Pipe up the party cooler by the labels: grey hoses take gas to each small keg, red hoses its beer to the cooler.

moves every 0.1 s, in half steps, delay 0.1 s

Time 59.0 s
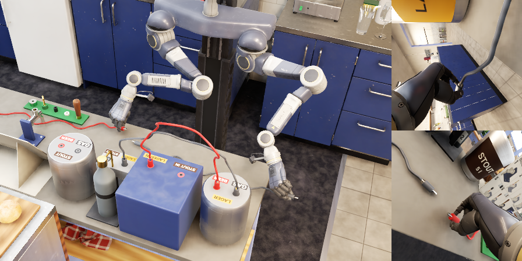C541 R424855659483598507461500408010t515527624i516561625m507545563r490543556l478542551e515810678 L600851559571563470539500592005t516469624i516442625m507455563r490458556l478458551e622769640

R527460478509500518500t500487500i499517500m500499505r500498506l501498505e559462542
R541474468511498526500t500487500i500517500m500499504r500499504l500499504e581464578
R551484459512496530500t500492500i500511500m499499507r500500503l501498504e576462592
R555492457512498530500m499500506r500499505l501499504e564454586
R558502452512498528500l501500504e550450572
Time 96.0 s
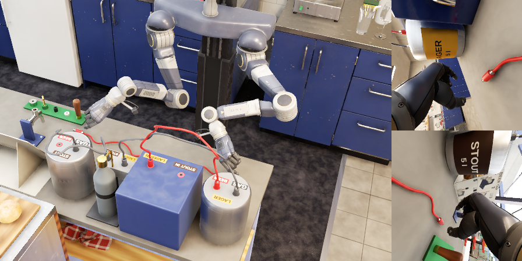C541 R389844652436572527462501407034t515513625i515580626m506543574r490540566l479539559e485845700 L549845591571569487518500598034t515487624i515419625m506456574r490460566l479461560e594788620

R440528524 L461522517e456522491
R463526516499500502500 L476516511
R484514508 L489508507
hold
hold
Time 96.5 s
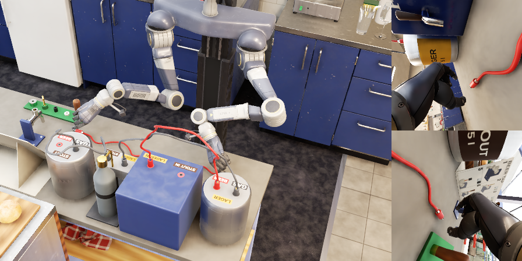C541 R377850657434570528461500408034t515513625i515580626m506543574r490540566l479539559e480846700 L541850594571569487518500598034t515487624i515419625m506456574r490460566l479461560e583793617

hold
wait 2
R502498501
L502500501
hold
hold
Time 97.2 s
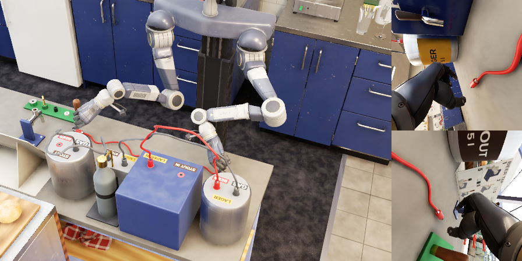C541 R377850657434570528461500408034t515513625i515580626m506543574r490540566l479539559e480846700 L541850594571569487518500598034t515487624i515419625m506456574r490460566l479461560e584793617

hold
R501518502500498500500t500505500i500495500 L497516503500506500500t500495500i500505500
R499536502 L495532505500514500500
R499542504500498500500t500505500i500495500 L494538508500516500500t500495500i500505500
R501540504500496500500t500504500i500493500 L494536508498516501500t500496500i500505500
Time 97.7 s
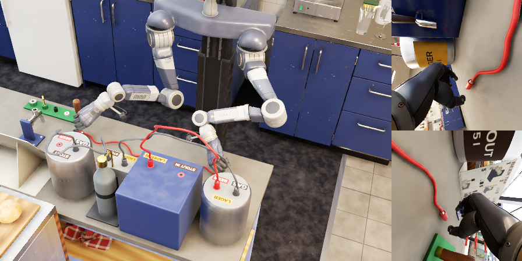C541 R377856657433570527463500407027t515518625i515576626m506543574r490540566l479539559e479848706 L540856595570569482526500597027t515482624i515424625m506456574r490460566l479461560e584795618

R501532504t500504500i500493500e498508523 L497530505t500497500i500505500
R501524502t500504500i500493500 L499522502t500497500i500505500
R500516500t500505500i500493500 L500514500t500496500i500505500
R501508502t499505500i500493500 L501508502t500496500i500505500
Rt499505500i500493500 Lt500496500i500505500e499496498
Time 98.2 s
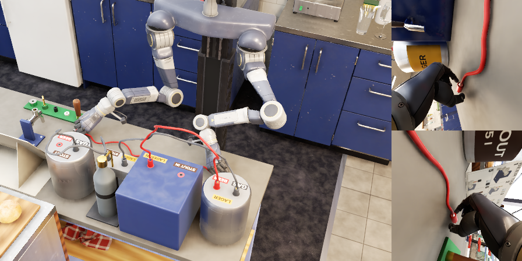C541 R377862657433569526464500407016t516523625i515566626m506543574r490540566l479539559e478849710 L539862595569569478530500596019t515478624i515431625m506456574r490460566l479461560e584798618

Rt500505500i501492500 Lt500496500i500505500
Rt500506500i501492500 Lt500496500i500505500
Rt500506499i501492499 Lt500496500i501505500
Rt500507498i501491497 Lt500496500i501506500
Rt502519494i504479491m500500497r500500498l500501498 Lt500496500i501506500
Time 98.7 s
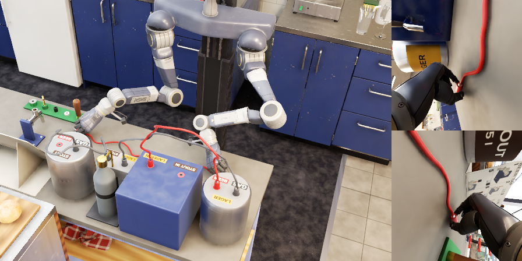C541 R377862657433569526464500407007t515528625i516558627m506543574r490540566l479539559e478850711 L539862595569569478530500596009t515471624i516439626m506456574r490460566l479461560e584797618

Rt504531488i506469484r500500497l501500497 Lt500498500i500501500
Rt504534485i504467481m500500497r500500497l501500497 Lt501488497i502512496m500500499r500500499l500500499
Rt506535485i503467481m500500497r500500497l501501498 Lt502476491i504524489m500500497r500500497l500500497
Rt508534485m500500497r500500497l500500498 Lt503467486i506532483
Ri506467482m500500497r500500497l500500498 Lm500500497r500500497l501499497
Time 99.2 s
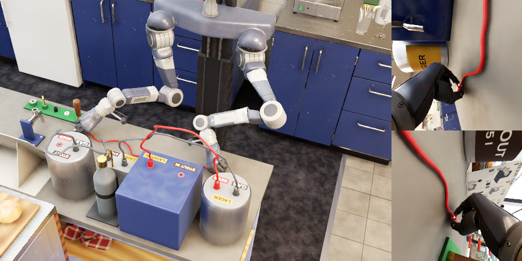C541 R377862657433569526464500407005t512529624i516556626m506543569r490540561l479540555e478850711 L539862595569569478530500596005t515469624i516442625m506456572r490460563l479461557e584797618

Rm500500497r500500497l500500498 Lt504468486i507532483m500500497r500500497
R501494502 L501496502m500500497l501499498
R501476502m500500497r500501497l500501498 L501478502m500500497r500500497l500500498
R501454502498502499500 L501456502501500502500
R501432502492504492500 L500434500501498510500m500500497r500499497l500500498
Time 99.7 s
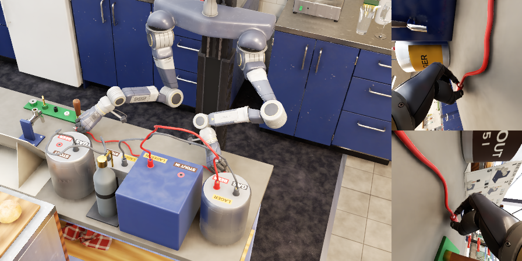C541 R377859657433570526464500407005t514530624i516556626m506544565r490541558l479540552e478849709 L539859595569569478530500596005t515469624i516442625m507456568r491460560l479460554e584796618

R502416499488506485500t508534485m500501498r500501499l500501499 L501418502501494518500e533462501
R501414498482510480500 L502416501499490527500m500500497l500499498e539464506
R499420498479512475500 L502422501498490532500m500500497r499499498
R500424500476512473500r499501499e471432392 L501426502500490533500
R500424500477512475500e467426405 L501426502501488535500
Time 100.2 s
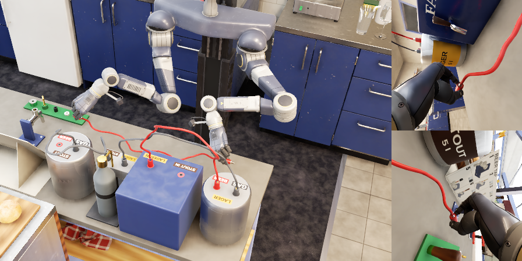C541 R378838656449584519456493411006t517529624i516556626m506545563r490542556l478541551e476839684 L539838595552583482522507597005t515469624i516442625m507456563r490458557l479459551e594788620

R501426498476512473500e460424418 L501426502499488535500
R501426498476512473500e454420427 L500428500499490533500e535480516
R498428494476512473500t503534485r500501500e454418438 L498430499499490533500e533466514
R497430488476512473500e456418450 L497430495500488533500e529462515
R497430482476512473500e460420459 L493432489501488535500e524464514
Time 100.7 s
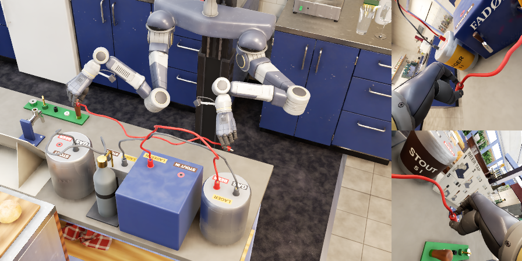C541 R379816653476597501442487420006t517529624i516556626m506545563r490543556l478541551e463813659 L537817594521597486507513599005t515469624i516442625m507456563r490458556l478459551e606781626

R498432476476512473500e466422466 L490434484499488535500e520482511
R499434471476512473500e471426475 L486436479499490533500e509500504
R497438466477512475500e478428481 L483438474500490533500e501506502
R496444455477512475500 L477442469501490535500e495508497
R496452447476512473500 L474448464499488535500
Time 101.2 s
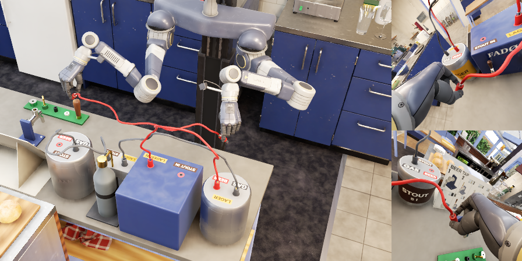C541 R379800644498598482431486429006t516529624i516556626m506545563r490543556l478541551e456796652 L532801588493599487494513599005t515469624i516442625m507456563r490458556l478459551e609779627

R494462438476512473500 L470458458499488535500
R489474428476512473500 L466470451499490533500
R489488418475512476500 L460482444499490533500
R489500410475512476500 L455490440499488535500
R486510402477510475500e499482498 L451502432499488535500
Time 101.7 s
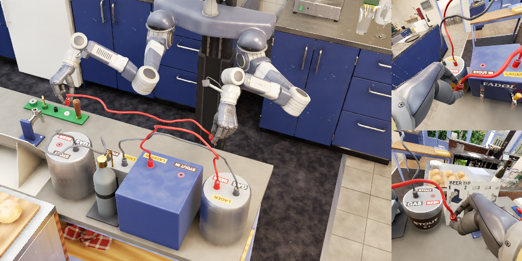C541 R378793620521588458419492442006t516530624i516556626m506545563r490543556l478541551e455782650 L520792572459590484478508597005t515469624i516442625m507456563r490458556l478459551e602786624

R484518401479510477500e496486499 L449514427497488534500
R485520405480512480500e496500501 L449518427499490533500
R488518414481510482500e492502502 L451518432498490532500
R491516434484508486500e492502502 L462516450498492523500
R495512456489506490500 L475510467498494515500
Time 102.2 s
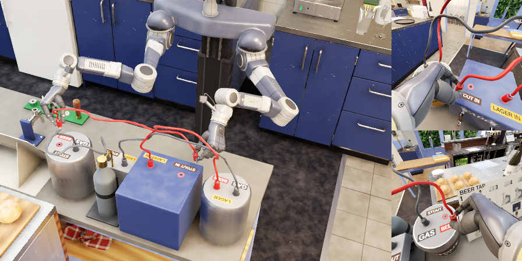C541 R375797594533574442414499449006t516530624i516556626m506545563r490543556l478541551e453780651 L506796553437575479468500595005t515469624i516442625m507456563r490458556l478459551e592796621

R499506480495504495500 L488502485498496509500
hold
hold
Rt503534485
hold
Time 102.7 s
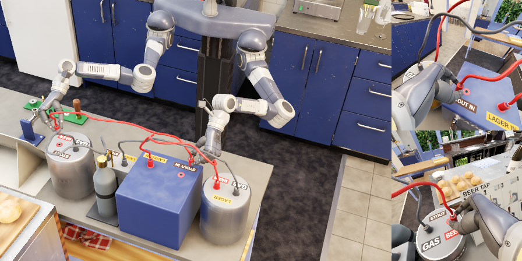C541 R375798591534572440413500451006t516530624i516556626m506545563r490543556l478541551e453781651 L504797550435572477466500594005t515469624i516442625m507456563r490458556l478459551e590797621

hold
R499498502
R499498504
R499498504
hold
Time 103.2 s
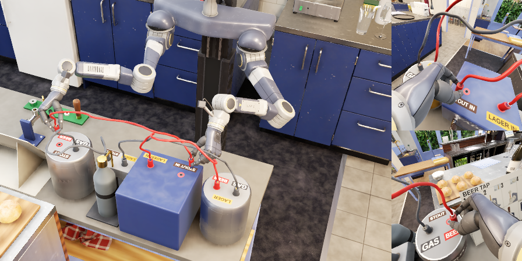C541 R374798591534572440413500451006t516530624i516556626m506545563r490543556l478541551e453781651 L504797550435572477466500594005t515469624i516442625m507456563r490458556l478459551e590797621

hold
hold
hold
hold
hold
R504500491498500501500 L486500495497500503500
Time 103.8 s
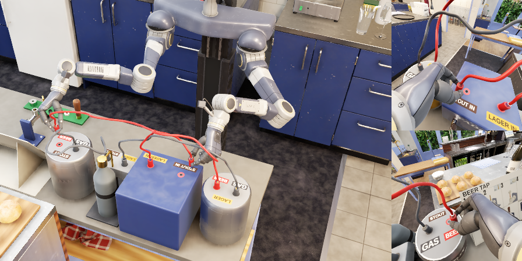C541 R374798591534572440413500451006t516530624i516556626m506545563r490543556l478541551e452781651 L504797550435572477466500594005t515469624i516442625m507456563r490458556l478459551e590797621

R506504478494500502500 L473502491495500505500
R509508473492498502500 L466508488497500505500
R507510473494500502500 L468510488497500505500
R507510481496500501500 L478508494497500505500
R506510490496500501500 L487508499497500503500
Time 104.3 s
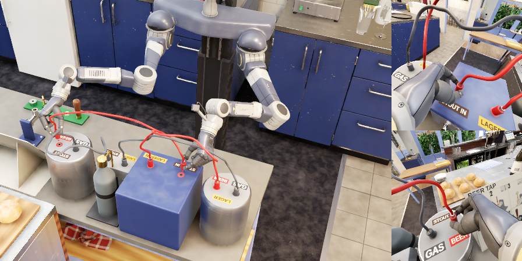C541 R376800584533570437413497451006t516530624i516556626m506545563r490543556l478541551e454782651 L497799547432569475467501594005t515469624i516442625m507456563r490458556l478459551e586799619

R503510497 L494510502
R502510501 L499510502
R501508504 L501508502
R499508502 L501506502
R501506502 L501506502
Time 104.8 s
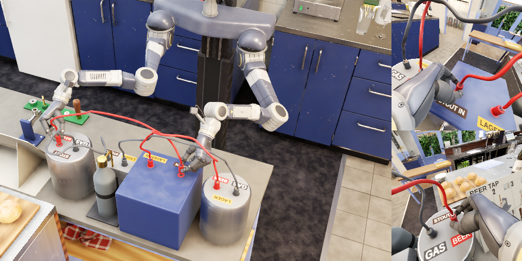C541 R376803583533569436413495451006t516530624i516556626m506545563r490543556l478541551e455785651 L495802547431568474467502594005t515469624i516442625m507456563r490458556l478459551e584801620

R501504504 L501508502
Rt502534485
hold
hold
hold
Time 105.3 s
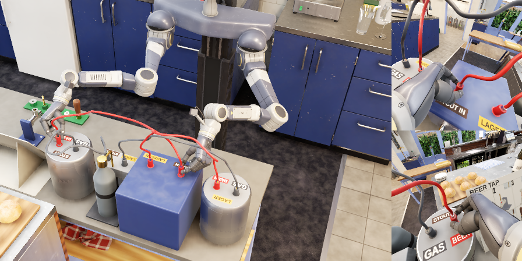C541 R376804583533569436413495451006t514530624i516556626m506545563r490543556l478541551e455785651 L495803547431568474467502594005t515469624i516442625m507456563r490458556l478459551e584802620

hold
hold
R498504501 L501504502
R498510501 L501508504
R498518501 L501516504
R498526501 L498522501
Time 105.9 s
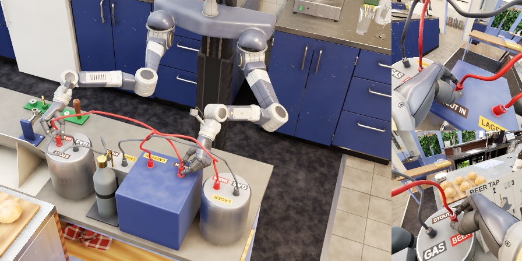C541 R376805583533569435413495451006t515530624i516556626m506545563r490543556l478541551e454786651 L496803547431568474467502594005t516469624i516442625m507456563r490458556l478459551e585803621

R498526501 L496520501
R499516498
R500506500 L496504501
R500500500e499490498 L498496501e501490496
R500498500
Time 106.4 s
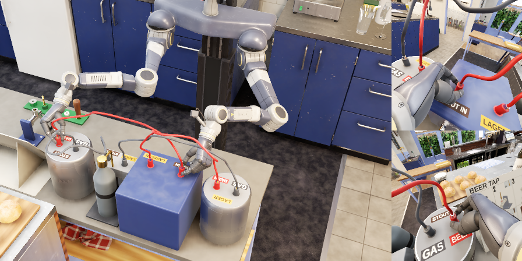C541 R376806583533569435413495451006t515530624i516556626m506545563r490543556l478541551e454786651 L496805547431568474466502594005t516469624i516442625m507456563r490458556l478459551e585803621

L499496502
hold
hold
hold
Lt502468485m500499500r500498500l500499500
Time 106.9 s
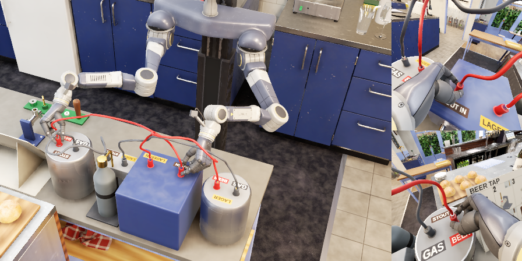C541 R376806583533569436413496451006t515530624i516556626m506545563r490543556l478541551e455785651 L495804546431568474466502594005t516469624i516442625m507456563r490458556l478459551e585802620

L499496504
hold
hold
hold
hold
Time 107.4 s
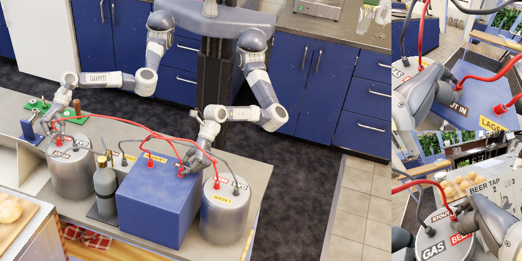C541 R376806583533569436413496451006t515530624i516556626m506545563r490543556l478541551e455785651 L495804547431568474466502594005t514469624i516442625m507455563r490457556l478458551e585802620

hold
hold
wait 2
Rt504531487i506470484 L501496502t504471488i506529486
R499496502t501515496i502486495 L501494502t502486496i503514495
R501494502t500499500i500501500 L501492502t500501500i500499500
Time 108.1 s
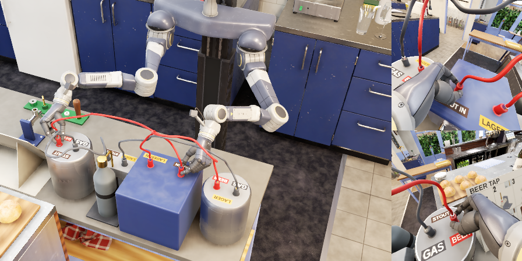C541 R376806583533569436413496451006t515529624i516556626m506545563r490543556l478541551e455785651 L495804547431568474467502594005t514469624i516442625m507455563r490457556l478458551e585802620

R501490502500500500500t500499500i500502500 L501488504500500500500t500502500i500498500
R502482501504500499500t500498500i500503500 L501480504501500498500t500502500i499497500
R505476503506500498500t501497500i500503500 L500476506503500495500t500503500i499497500
R505476505505500497500t501493499i499510499m500499503r500499502l500499502 L500478506505500495500t501505500i499493500m500500502r500501502l500501501
R505480505505500497500t500497499m500500504r500498506l501497503 L499482504505500495500t501503500m500501506r500502506l501502505
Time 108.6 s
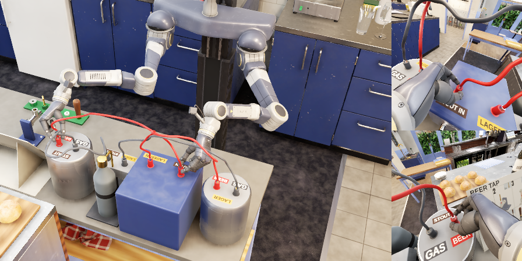C541 R377802583534571438413498451013t515525625i516561626m506545563r490543556l478541551e454783651 L495800547433570475467501594012t514473624i515437626m507455563r490457556l478458551e583798619

R503488503t500501500i499506500m500498506r500499504l501498505 L499488502t501501500m500501504r500501503l500501503
Ri500501500m500499507r500497504 Lt501499500m499501507r500502504l501501505
Rt500503500m500500505r500498504 Lr500501504l501501504
Rt500502500m500501504l500500502 Lm500500505r500501504
Ll500500502
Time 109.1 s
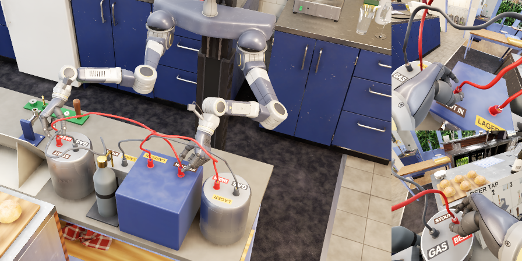C541 R377800583534572439413500451016t515525624i515568625m506543572r490539564l479539556e454782650 L495798547434572477467500594015t515475624i515431626m506457572r490459564l479461558e583797618

Rm500500502r500501502l500500502 Lm500500502r500500502l500500501
R502498501 L501500504
Rl501500502 L502502501
R502498501
hold
hold
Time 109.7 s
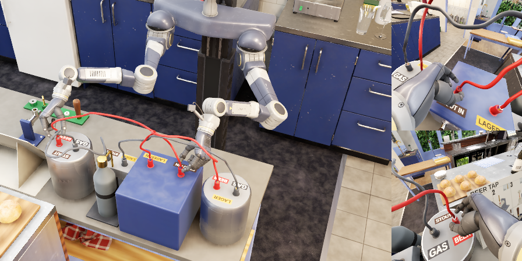C541 R377800583534572439413500451015t515526624i515568625m506543574r490540566l479539560e454782650 L495799547434572477467500594015t515474624i515431626m506457574r490459566l479461559e583797618

hold
R501500502502498499500t500504500i500495500 L497500505t500496500i500507499
R501502502 L495502503499498498500
Rt500504500i500495500 Lt500496500i501506500
R501500502t499504500i500495500 Lt500497500i501504500
Ri500495500 Lt500497500i501504500
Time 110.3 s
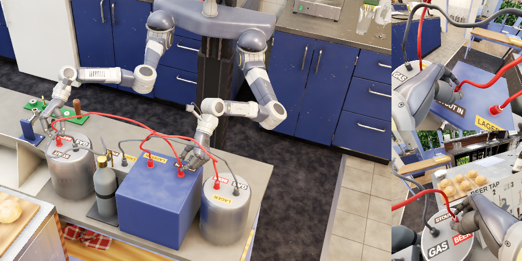C541 R377801583535572440413501450007t515531624i515562626m506543574r490540566l479539560e453782651 L494799547435572476466500594007t515470624i516439625m506457574r490459566l479461559e582797618

Rt500504500i501495500 Lt500497500i500505500
Rt500504500i500495500 Lt500496500i500504500
R501500502t500504500i500495500 Lt500496500i500505500
Rt500502500i500497500 L501500504t500496500i500499500
Rt501507498i502492497m500500499r500500499l500500499 Lt500497499i501505498
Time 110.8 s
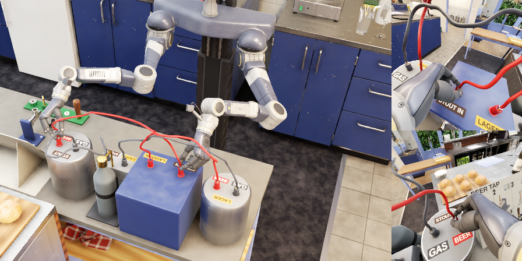C541 R377800583535572440413501450001t515534625i516557626m506543574r490540566l479539560e453782651 L495799547435572476466500594001t515466624i516443626m506457574r490459566l479461559e582797618

Rt502517494i503482493m500500497r500500497l500500497 Lt501489496i502513495m500500497r500500498l500500498
Rt502523491i504477490 Lt502482493i504521491r500500497
Rm500500497r500500497l501501497 Lt502480492i504522491m500500497r500500497l501500497
R499502504m500500497r500500497 L504502499t501483494i503518493m500500497r500500497
R499508504m500500497r500500497l501501498 L505508497t501490497i502511496m500500497r500500497l501499498
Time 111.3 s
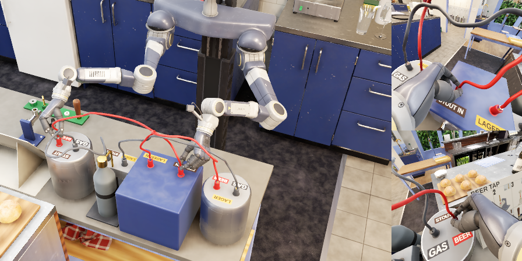C541 R377801583535572440413501450000t515536624i517555626m506543571r490540563l479540556e453782651 L495799547435572476466501594000t516465624i516445625m506456571r490460563l479461557e582797618

R496538501m500500497r500500497l500500498 L503538495m500500497r500500497l501499498e503516505
R495566497 L500566494t500487496i502513495m500500497r500500497l500500498e505530511
R495566497m500500497r500501497l500500498 L498566492t499485495i502514495m500500497l500500498e500526508
R497554490 Lt498484494i502515494m500500497r500499497l500500498
R499554490t499522492m500500497r500501498l500501498 Lt496489497i501509497m500499498r500499498l500499498
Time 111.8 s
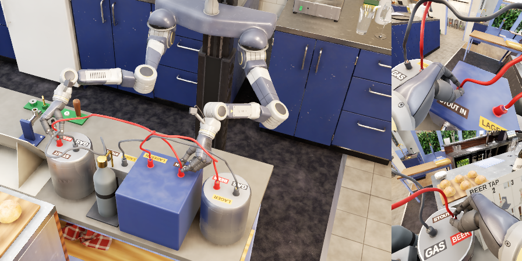C541 R377803584534570437413498450000t519536624i518555626m506543566r490541558l479540553e453784651 L496802547433569473466503594000t520466624i517446625m506456566r490460559l479460553e583800619

R502554491 L488554495t496493498i501506498m500499500r499499500l500499500
R501554489 L488554495m500500502r500499502l500500502
R499548488m500501499r500501499l500501499 L486548493m500501503r500500503
R500520492 L491518496m500501503l501501502
R499492496 L494492500
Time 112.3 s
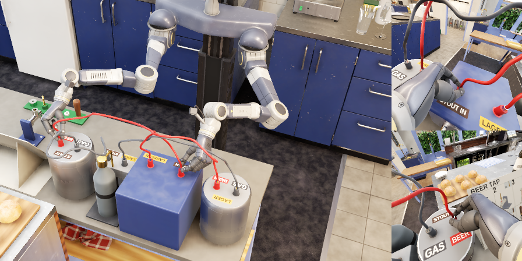C541 R378803583535571439413499450000t519535625i518555626m506544563r490542556l478542551e453784651 L496802547434570474466502594000t520466624i517445625m506456568r490459560l479460555e583799619

R498488499m500501499r499501499 L496488499
L499490502
Lt500489497i501508497
Lt500488497i501510497
Lt500488496m500500499
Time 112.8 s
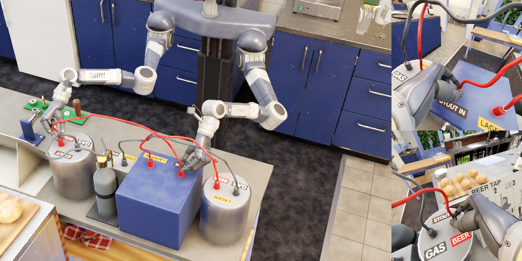C541 R378802583536572441414501449001t517534625i517553625m506545562r490543556l478542551e454783651 L495801546435572476466500594001t516467624i516445625m506456569r490459561l479460555e582798618

Lt500487496i502512496r500500499l500499499
L501494504t501485495i503514494m500499498r500499498l500499498
L501492504t501489497i502510496m500500497r500499497
R497494503 Lm500500497l500499498
Lt501489497m500500497r499499498l500499498
Lm500499498
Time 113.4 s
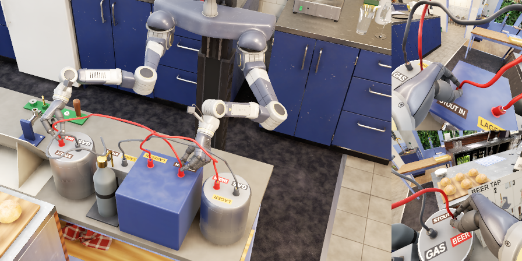C541 R378802583536572441414501449001t517533625i517553625m506545562r490543556l478542551e454783651 L495800546435572476466500594000t515466624i517445625m506456564r490458557l478458552e583798618

hold
hold
R495494503t501524491i503481491m500500501 L500496506t502490497i501509497r500500499
R491492506t500513495i501493496m500499503r500499502l500499501 L501494510t501498499i500500499m500500502r500501502l501501501
R484488519t499493499i499514500m500499504r500499503l501498505e494490502 L512492513t501512500i499484500m500502505r501503504l501501503
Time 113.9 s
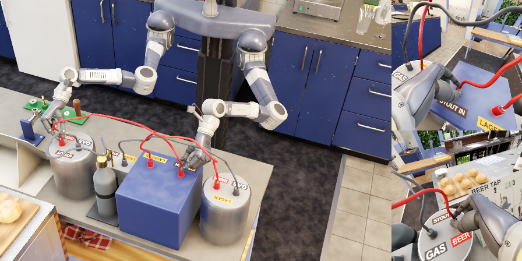C541 R378802583536572441414501449001t516532625i517553625m507545564r490542556l478542551e454783651 L496800547435572476466501594000t514465624i516445626m506455564r490458557l478458552e583798618

R478484533t499482499i498526500m500499509r500499506l501498506 L527490516t501521500i499476500m500501509r500501505l500502504
R476482552498502501500t499480499i498527501m500499508r500499505 L540488525i499478500m500500504r500501504l500501503e536502511
R488484563t500486500 L544486534501502502500t500511500m500500502e543504515
R506484577t500495500i500505500m500500503r500500502l500500502 L544486550m500500503r500500502l500500502e540510518
R523486585r500500502 L541488568r500500502e539512521
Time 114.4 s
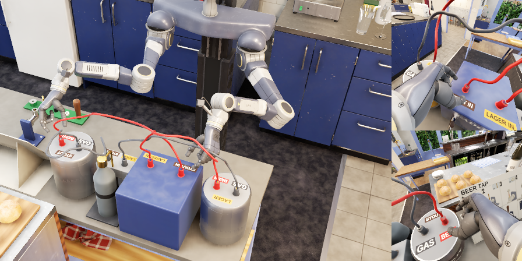C541 R374798598535572440413500450034t515513624i515580625m507543573r490541563l478539557e453781651 L505796555434571476466500594033t515486624i515420625m506457572r490460563l478460556e593799622

R532488591r500500502l500500502 L536488580r500500502l500500502e537510521
R535488592t500501500r500500502 L532488582r500500502e532510520
R531488593l501500501 L533486584r500500502l501500501e532508520
R530488596r500499501 L535486584l501500501e532506520
R526488597 L542488580e533506524
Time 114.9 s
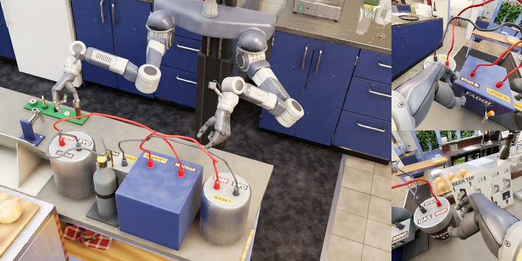C541 R382795620534572439413500451034t515513624i515580625m507543574r490541565l479539559e458781650 L514793575434571476466501594034t515487624i515420625m506456574r490460566l479460558e601801627

R517486595 L549486574l500501501e536506528
R501486591 L553486560e537508531
R489488584e451472509 L554488546e538510535
R484490564e461460508 L544492534
R488492542e477460506 L531494523
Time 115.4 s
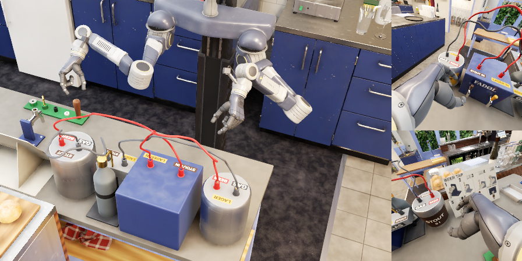C541 R383791645535572440413500450034t515513624i515580625m507543574r490540566l479539559e448774652 L529790592434571476466500594034t515487624i515420625m506456574r490460566l478461560e613804637

R494496522e490476503 L517496510
hold
hold
hold
hold
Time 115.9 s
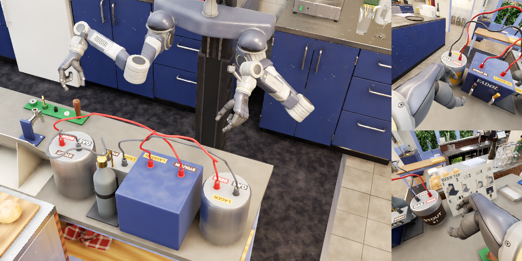C541 R382791648535572440413500450034t515513624i515580625m507543574r490540566l479539559e446771652 L531789593434572477467500594034t515487624i515420625m506456574r490460566l478461560e614804639

hold
L499500504
R499500504 L499502502
hold
hold
hold
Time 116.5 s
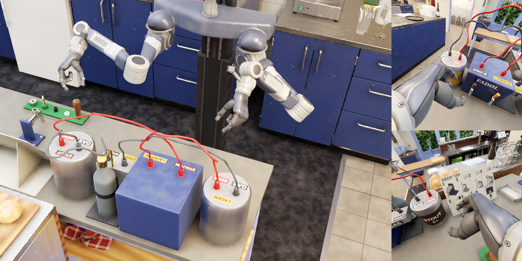C541 R382791648535572440413501450034t515513624i515580625m507543574r490540566l479539559e446771652 L531790593434572477466500594034t515487624i515420625m506456574r490460566l478461560e614804639

hold
hold
hold
hold
hold
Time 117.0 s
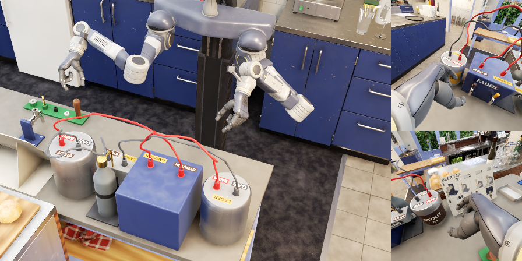C541 R382791648535572440413501450034t515513624i515580625m507543574r490540566l479539559e446771652 L531790593434572477466500594034t515487624i515420625m506456574r490460566l478461560e614804639

hold
hold
hold
hold
hold
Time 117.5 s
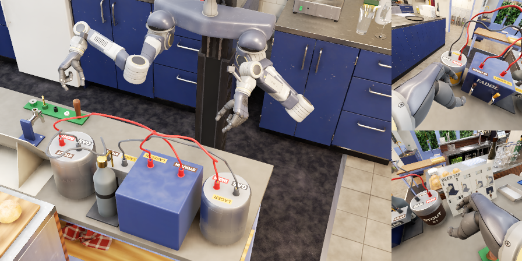C541 R382791648535572440413501450034t515513624i515580625m507543574r490540566l479539559e446771652 L531790593434572477466500594034t515487624i515420625m506456574r490460566l478461560e614804639

done
